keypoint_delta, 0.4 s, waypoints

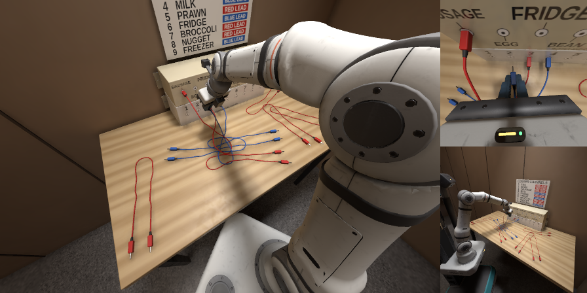R -52 377 508, -31 87 38, 78 1 62, 11. Base. Head 26 52. Camera 491, 0 78 62, 100 0 0

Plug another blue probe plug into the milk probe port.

R633446540508492524493492508 B500500500
